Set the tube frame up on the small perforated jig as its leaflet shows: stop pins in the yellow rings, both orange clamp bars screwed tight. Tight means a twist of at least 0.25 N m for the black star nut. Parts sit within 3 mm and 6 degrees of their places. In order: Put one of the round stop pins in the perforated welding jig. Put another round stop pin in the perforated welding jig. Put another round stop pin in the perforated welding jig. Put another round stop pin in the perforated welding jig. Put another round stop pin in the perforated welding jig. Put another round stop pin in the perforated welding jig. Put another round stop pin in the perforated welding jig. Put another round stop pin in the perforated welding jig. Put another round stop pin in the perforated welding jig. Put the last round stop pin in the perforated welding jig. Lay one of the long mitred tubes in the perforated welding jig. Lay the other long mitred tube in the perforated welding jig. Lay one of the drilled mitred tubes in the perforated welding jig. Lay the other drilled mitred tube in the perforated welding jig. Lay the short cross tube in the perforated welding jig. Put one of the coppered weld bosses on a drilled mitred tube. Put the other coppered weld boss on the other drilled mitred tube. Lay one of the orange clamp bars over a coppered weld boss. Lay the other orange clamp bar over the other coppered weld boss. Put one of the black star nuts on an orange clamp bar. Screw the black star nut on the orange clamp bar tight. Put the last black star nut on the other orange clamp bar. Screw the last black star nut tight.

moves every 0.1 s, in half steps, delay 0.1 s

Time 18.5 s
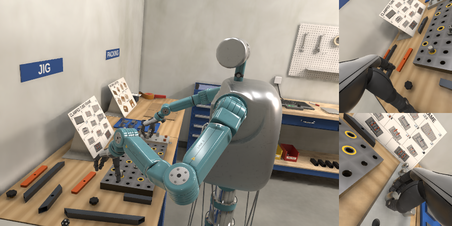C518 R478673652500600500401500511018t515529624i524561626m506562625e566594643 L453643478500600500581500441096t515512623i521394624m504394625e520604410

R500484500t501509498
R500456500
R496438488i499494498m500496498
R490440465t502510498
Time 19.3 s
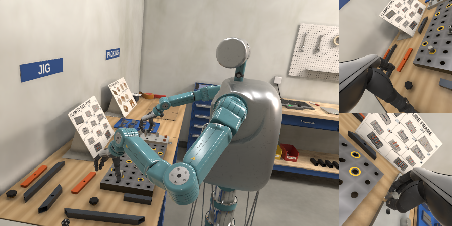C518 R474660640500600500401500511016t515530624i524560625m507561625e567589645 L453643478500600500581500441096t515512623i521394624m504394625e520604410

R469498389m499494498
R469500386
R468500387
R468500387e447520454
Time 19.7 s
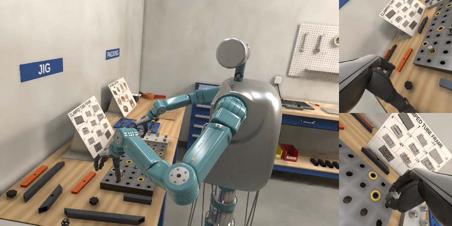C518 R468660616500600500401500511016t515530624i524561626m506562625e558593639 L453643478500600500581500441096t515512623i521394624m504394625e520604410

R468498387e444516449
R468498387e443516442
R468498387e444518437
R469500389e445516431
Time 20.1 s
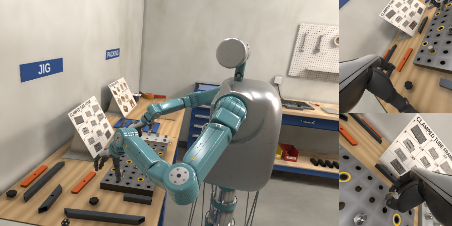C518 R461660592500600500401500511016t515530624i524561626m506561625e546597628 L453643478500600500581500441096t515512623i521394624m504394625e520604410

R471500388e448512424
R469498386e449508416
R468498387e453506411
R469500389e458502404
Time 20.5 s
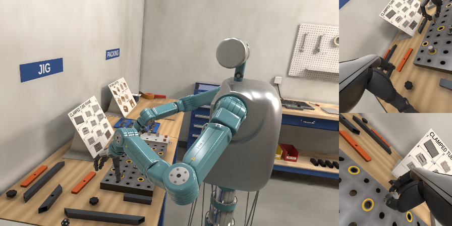C518 R454660568500600500401500511016t515530624i524561626m506561625e535600611 L453643478500600500581500441096t515512623i521394624m504394625e520604410

R471500395e464498403
R474500403e471492405
R480510425e476488423
R488524457e487492448
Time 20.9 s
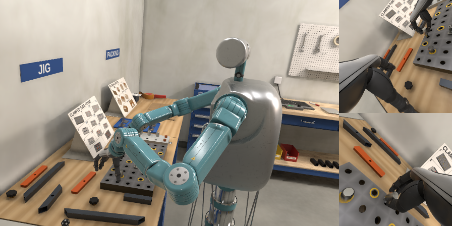C518 R448661545501600500401501511016t515530624i524561626m506561625e527600591 L453643478500600500581500441096t515512623i521394624m504394625e520604410

R494526482e496500471
hold
R500502500
hold
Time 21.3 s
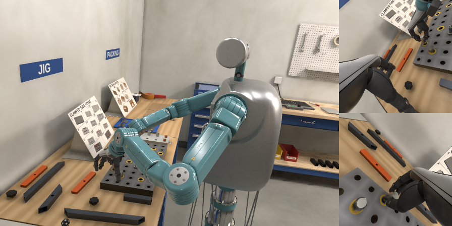C518 R446665539500600500401500511016t515530624i524561626m506561625e525599583 L453643478500600500581500441096t515512623i521394624m504394625e520604410

hold
R500500500
R498502501497500500500
R497506500
R500510500499500498500
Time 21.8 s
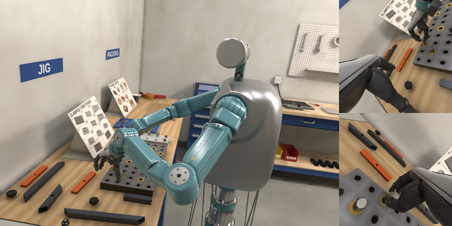C518 R446665539500600499401500511016t515530624i524561626m506561625e525599583 L453643478500600500581500441096t515512623i521394624m504394625e520604410

R502510499
R500510500
R500510500
R500510500
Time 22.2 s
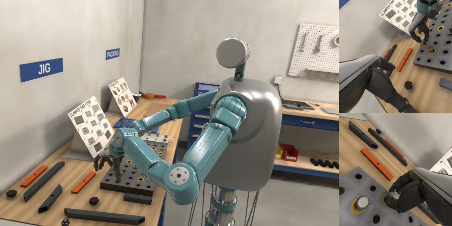C518 R446667539501600498401501511016t515530624i524561626m506561625e526600582 L453643478500600500581500441096t515512623i521394624m504394625e520604410

R500510500
R500512500
R500510500
hold
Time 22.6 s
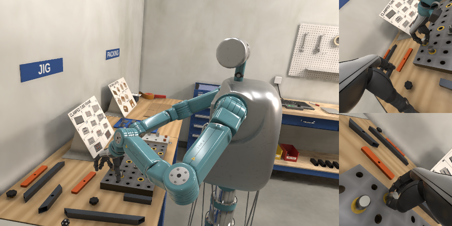C518 R446670539501600499401501511016t515530624i524561626m506561625e526601581 L453643478500600500581500441096t515512623i521394624m504394625e520604410

Rt501513496m500495498
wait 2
Rt500507498i499496499m500497499
Rt500501500i500499500m500499500
Rt500499500i500501500m500501500
Rt500499500i500502500m500502500
Rt500498500i500502500m500502500
Rt500498500i500503500m500503500
Rt500493500i500509500m500507500
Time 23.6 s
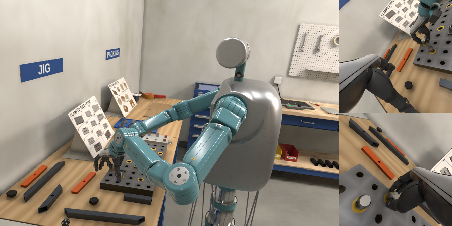C518 R446670539501600498401501511020t515528624i524563626m506563625e526601580 L453643478500600500581500441096t515512623i521394624m504394625e520604410

Rt500495500
Ri500505500
hold
Rm501501500
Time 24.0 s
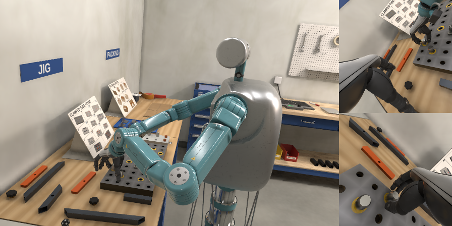C518 R446670539501600498401501511033t515522624i524571626m506571625e526601580 L453643478500600500581500441096t515512623i521394624m504394625e520604410

hold
R500488500
R500462500
R501446512
R505452538
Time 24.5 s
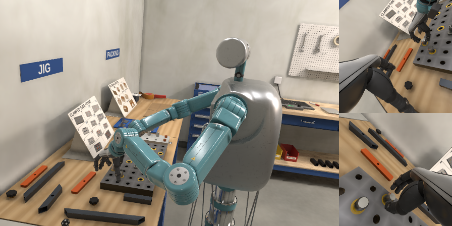C518 R446665539501600498401501511034t515522624i524571626m507571625e526600582 L453643478500600500581500441096t515512623i521394624m504394625e520604410

R510468565
R513486589e516492587
R515498605e523492590
R515504610e531494587
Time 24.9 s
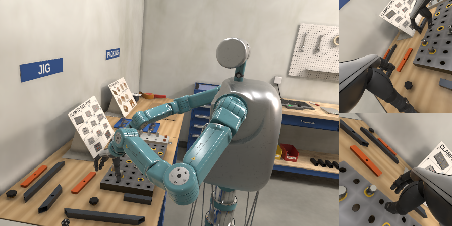C518 R448659555500600499401501511034t515522624i524571626m507571625e527598597 L453643478500600500581500441096t515512623i521394624m504394625e520604410

R517504609500500500500e536496580
R517504609e538494573
R517502609e539492568
R517502609e540490562
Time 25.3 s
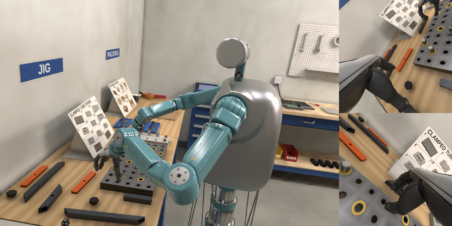C518 R452660578500600499401500511034t515522624i524571626m507571625e535596614 L453643478500600500581500441096t515512623i521394624m504394625e520604410

R517504609e538488556
R515504610e539486551
R515504610e537488545
R515502610e537488540
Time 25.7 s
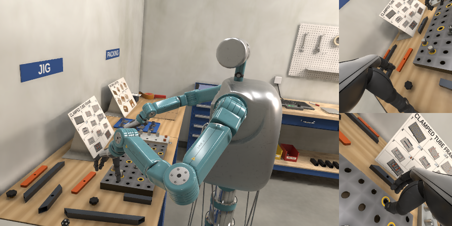C518 R455661602500600499401501511034t515522624i524571626m507571625e543594627 L453643478500600500581500441096t515512623i521394624m504394625e520604410

R517504609503500500500e533486535
R515502610
R515502610
R515502610
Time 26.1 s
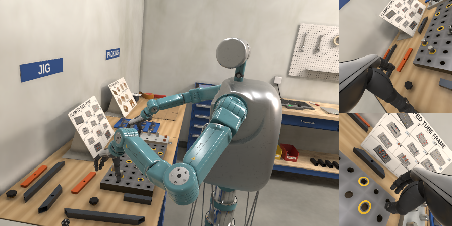C518 R458661622500600500401500511034t515522624i524571626m507571625e550591635 L453643478500600500581500441096t515512623i521394624m504394625e520604410

R516504607
R516508604
R514518591
R510536562
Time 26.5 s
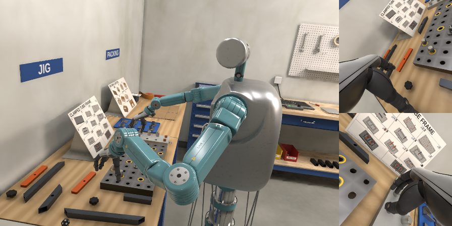C518 R462663648500600499401500511034t515522624i524571626m507571625e553591637 L453643478500600500581500441096t515512623i521394624m504394625e520604410

R505548534
R501550514
R499538506
R500520500
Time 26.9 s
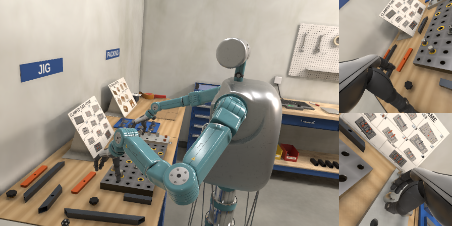C518 R463672654500600499401501511034t515522624i524571626m507571625e550596632 L453643478500600500581500441096t515512623i521394624m504394625e520604410

hold
hold
Rt500503500i500496499m500498500
Rt500505500i500493499m500495500
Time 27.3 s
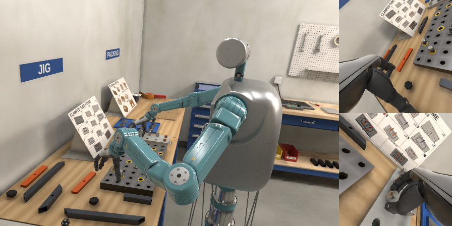C518 R463673654500600500401500511034t515522624i524571626m507571625e549597630 L453643478500600500581500441096t515512623i521394624m504394625e520604410

Rt500505500
Rt500505500i500496500m500495500
Rt500504500i500496500m500495500
Rt500504500i500496500m500495500
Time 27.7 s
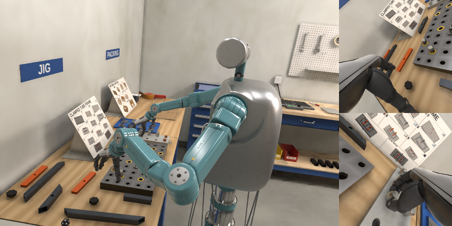C518 R463673654500600500401500511021t515528624i524564625m507565625e549597630 L453643478500600500581500441096t515512623i521394624m504394625e520604410

Rt500504500i499500500m500495500
Rt500503499i499499500m500499499
Rt501507498i499497499m499497498
Rt501509497i499495499m499496498
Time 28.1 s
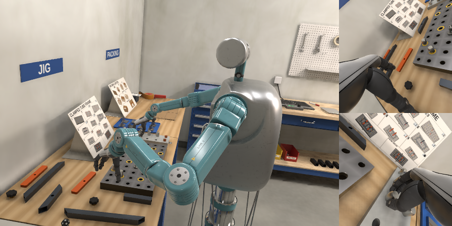C518 R463673654500600500401500511019t515529625i524564625m507563626e549597630 L453643478500600500581500441096t515512623i521394624m504394625e520604410

R500496500
R500474500t500509498i499495499
R499446498
R502434479i500494498m500495498e532456544
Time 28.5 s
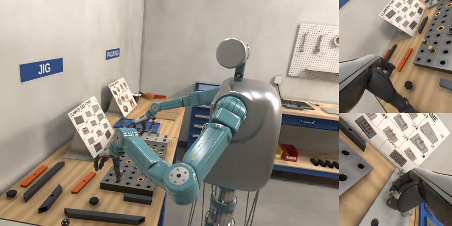C518 R463670654500600500401500511017t515531624i523563626m506562625e550596632 L453643478500600500581500441096t515512623i521394624m504394625e520604410

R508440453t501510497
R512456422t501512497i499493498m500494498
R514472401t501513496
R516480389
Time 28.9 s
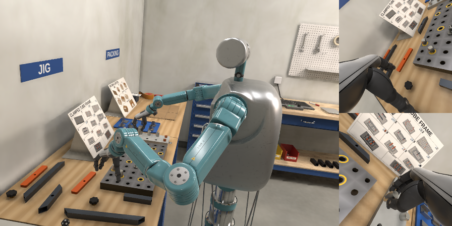C518 R465659642500600501401500511016t515531624i524562625m506562625e557588640 L453643478500600500581500441096t515512623i521394624m504394625e520604410

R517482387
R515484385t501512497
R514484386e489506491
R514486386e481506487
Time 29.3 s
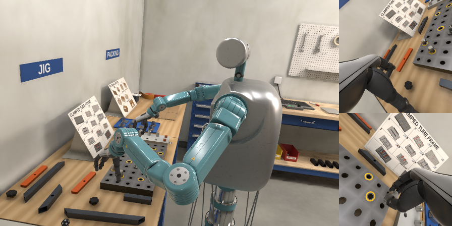C518 R468656621500600500401500511016t515531624i524563625m506562625e559588641 L453643478500600500581500441096t515512623i521394624m504394625e520604410

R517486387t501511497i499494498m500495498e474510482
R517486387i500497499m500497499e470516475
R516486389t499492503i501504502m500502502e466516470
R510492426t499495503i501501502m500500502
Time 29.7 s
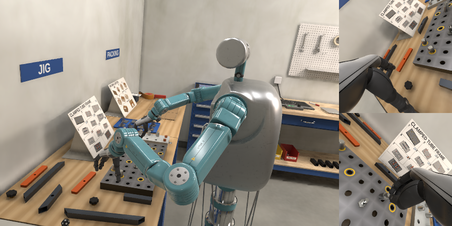C518 R472652594500600500401500511000t516543621i523556623m506555623e554591637 L453643478500600500581500441096t515512623i521394624m504394625e520604410

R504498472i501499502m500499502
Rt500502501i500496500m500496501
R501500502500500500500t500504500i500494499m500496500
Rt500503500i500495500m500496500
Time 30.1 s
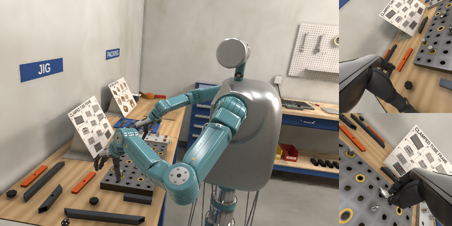C518 R473651588500600500401500511000t515539624i524555626m506554626e551592635 L453643478500600500581500441096t515512623i521394624m504394625e520604410

R499500498t500495502i501505503m500494496
Rt499477504i502525504m499488483
Rt500465502i494543500m499487464
Rt501460498i492538497m500496458
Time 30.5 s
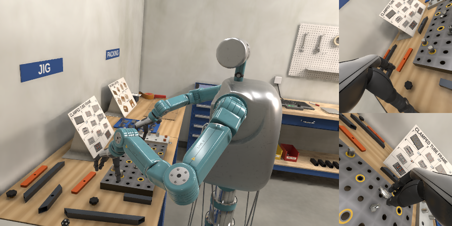C518 R473651588500600500401500511014t514527628i526569629m505542613e551592634 L453643478500600500581500441096t515512623i521394624m504394625e520604410

Rt501471496i492527495m501503472
Rt500480496i495514496
Rm501502497
Rm500502497
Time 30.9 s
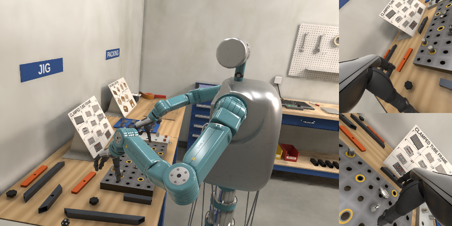C518 R473651588500600500401500511067t515491624i516604624m506542577e551592634 L453643478500600500581500441096t515512623i521394624m504394625e520604410

hold
R498502501496500501500t500509501i499495501
R497502502490502500500t500515501i499489501
R494504505484504502500t500515501i500489501
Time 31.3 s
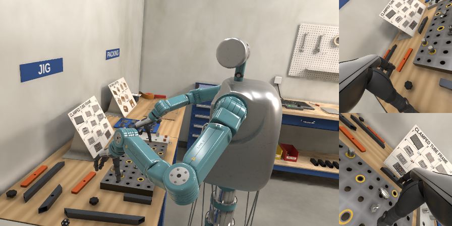C518 R472652588500600498401500511064t515494624i515602625m506544575e551592635 L453643478500600500581500441096t515512623i521394624m504394625e520604410

R490506507480506502500t500512500i500488500
R489508508477508502500t500512500i500487500
R490506507474508502500t500513500i500487500
R490506507472506503500t500512500i500487500
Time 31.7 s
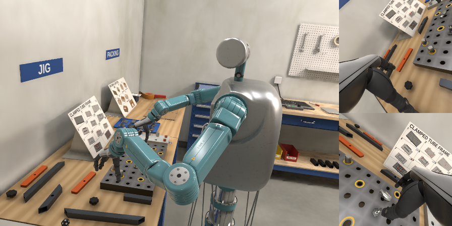C518 R470653588498598483401501516039t515511625i515585625m506544575e553594636 L453643478500600500581500441096t515512623i521394624m504394625e520604410

R490508507474506504500t500501500i500498500
R489508508474508504500t500505499i500494499m500500498
R489508505474508504500t500501500i500496500m501500500
R489508505474506504500t500503500
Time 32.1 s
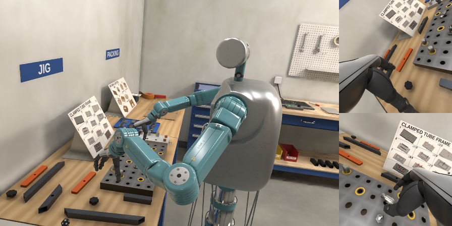C518 R468654589495593464402502521026t515518624i515576625m506544574e557595637 L453643478500600500581500441096t515512623i521394624m504394625e520604410

R490510507474506504500t500503500i500497500m500500501
R490510507474508504500t500501500i500499500
R490508507475508506500t500503500i500496500m500500499
R490510507476508505500t500499500i500501500m500499500
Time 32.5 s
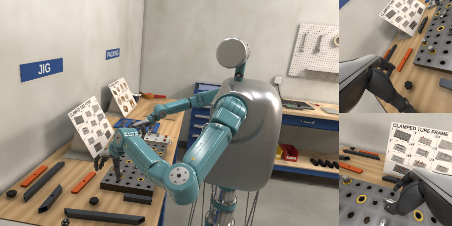C518 R466656589490584447403504525023t515521624i515573625m506544574e559598637 L453643478500600500581500441096t515512623i521394624m504394625e520604410

R489510505476508505500t500499500i500501500m500500501
R492514503476506505500t500499500m500500501e500506497
R492520503479506505500e499506496
R494524505486506505500
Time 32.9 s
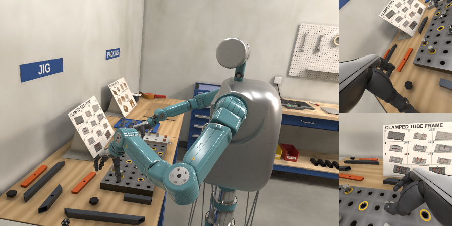C518 R463658590484573434404505529023t515520624i515573625m506543575e560600637 L453643478500600500581500441096t515512623i521394624m504394625e520604410

R497530502
R500524500
R500514500
hold
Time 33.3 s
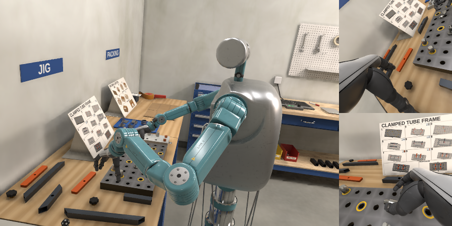C518 R463663590481570431405505531023t515520624i515573625m506543575e560602635 L453643478500600500581500441096t515512623i521394624m504394625e520604410

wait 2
R500502500t500501500
R500506500t500505499i500496499m500500499
R500510500t500502500i500499500
R500512500t500502500i500499500
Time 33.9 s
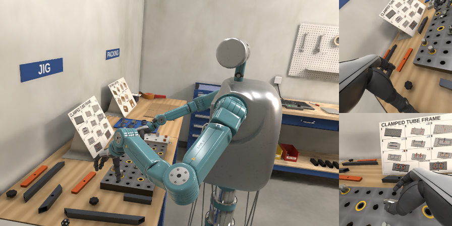C518 R463664590481570431405505531021t515522624i515572625m506543574e560603634 L453643478500600500581500441096t515512623i521394624m504394625e520604410

R502512499t500500501i500501501
R502512499t500502500i500498500
R500512500t501507499i501493499m500500498
R500512500t500499500i500498500m500500501
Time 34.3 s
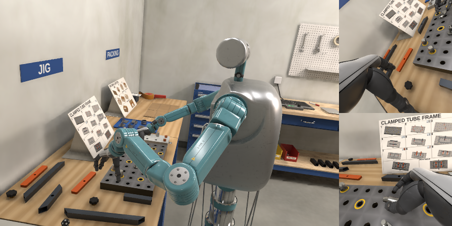C518 R463666590481570431405505531019t515523625i515572625m506543574e559604633 L453643478500600500581500441096t515512623i521394624m504394625e520604410

R500512500t500498500
R500512500
R498512501
R500512500
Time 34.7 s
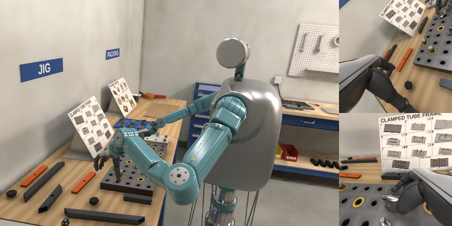C518 R463669590481570431405505531018t515524624i516570625m506543574e559606632 L453643478500600500581500441096t515512623i521394624m504394625e520604410

R500512500
R500512500
R500510500
hold
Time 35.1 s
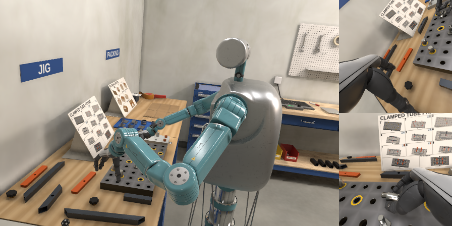C518 R463671590481570431405505531018t515523624i515570625m506543574e559608631 L453643478500600500581500441096t515512623i521394624m504394625e520604410

hold
hold
Rt500505500i500495500
hold
Ri500495500
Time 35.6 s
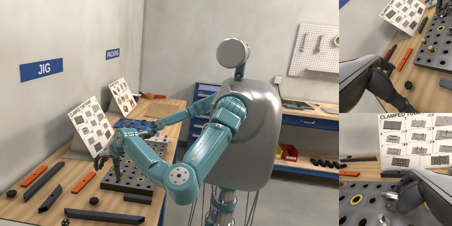C518 R463672590481570431405505531015t515526624i515568626m506543574e559608630 L453643478500600500581500441096t515512623i521394624m504394625e520604410

Rt500504500i500495500
Ri500497500
Rt500499500
Rt500503499i501494498m500500499
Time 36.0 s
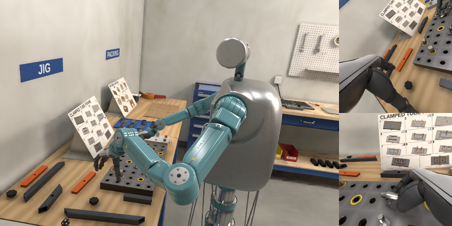C518 R463672590481570431405505531010t515529624i515565626m506543575e559608630 L453643478500600500581500441096t515512623i521394624m504394625e520604410

Rt500508498i501491497m500500497
Rt501511497i501490497
Rm500500497
R500486500m500500497
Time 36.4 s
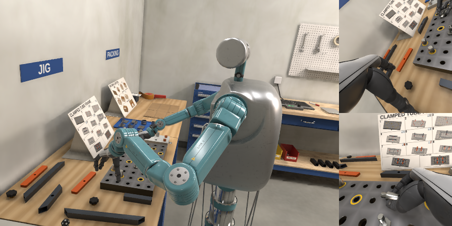C518 R463672590481570431405505531009t515529624i516563625m507543572e559608630 L453643478500600500581500441096t515512623i521394624m504394625e520604410

R500460500m500500497
R499436496503496500500m500500497e498454531
R502426486508490497500e495448531
R505436476514486495500i502490497m500500497e490458520
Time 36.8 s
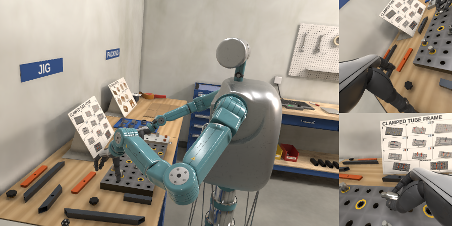C518 R463663590483571432404505529009t515529624i515563625m507544568e559603634 L453643478500600500581500441096t515512623i521394624m504394625e520604410

R507460465521480495500e483470507
R510480456526474496500m500500497
R509488451528472497500
R509492454529472499500m500501498
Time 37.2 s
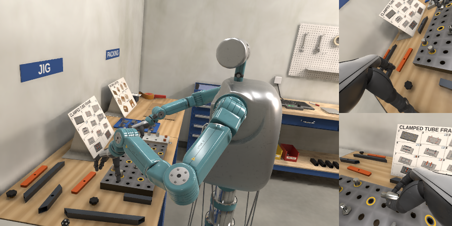C518 R465655582495582443401504515009t515529624i516563625m507544565e556596636 L453643478500600500581500441096t515512623i521394624m504394625e520604410

R510494453529472499500
R510494453529472499500
R512494452528472502500
R510494453528474504500
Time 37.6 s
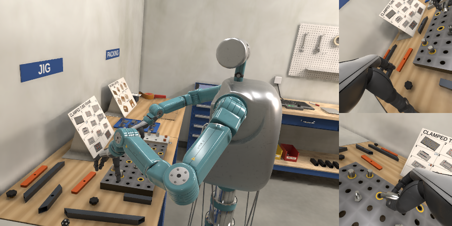C518 R468655573505592462400504495009t515529624i516563625m507545564e549593633 L453643478500600500581500441096t515512623i521394624m504394625e520604410

R513494453528474504500
R512492452528474504500
R514496451528472504500
R513496453527472507500
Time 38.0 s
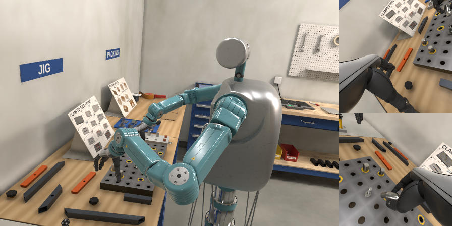C518 R470654565507598480402503479009t515529624i516563625m507545564e543591628 L453643478500600500581500441096t515512623i521394624m504394625e520604410

R513496453527474510500e471486474
R513494453527474513500
R515496452527474513500
R518496453525474514500
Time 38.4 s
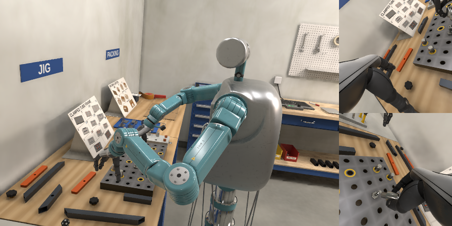C518 R473653556502600502408502460009t515529624i516563625m507545564e537589622 L453643478500600500581500441096t515512623i521394624m504394625e520604410

R518496453523474515500
R518496453523474515500
R516498454523474515500
R516498454523474518500
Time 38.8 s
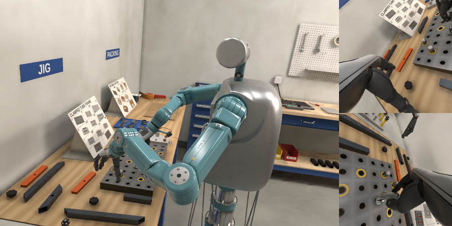C518 R476652545487597521419501442009t516529624i516563625m507545564e532589616 L453643478500600500581500441096t515512623i521394624m504394625e520604410

R516498454521472519500
R517496455520472520500e481496467
R517498455518474521500e484498467
R517500455518474521500e485502466
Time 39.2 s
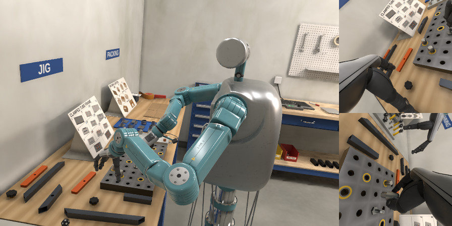C518 R478652537470591530430501428009t516529624i516563625m507545564e528589609 L453643478500600500581500441096t515512623i521394624m504394625e520604410

R517500455516474523500
R518502457518474524500
R519508459515474524500
R514524465512478521500
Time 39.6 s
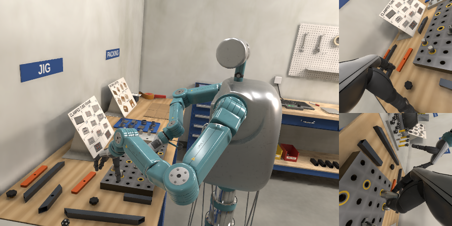C518 R482652527447578533447500415009t516529624i516563625m507545564e525590601 L453643478500600500581500441096t515512623i521394624m504394625e520604410

R510550476508486514500
R506564488503492508500e512538479
R502558496e515536489
R500540500e516532495
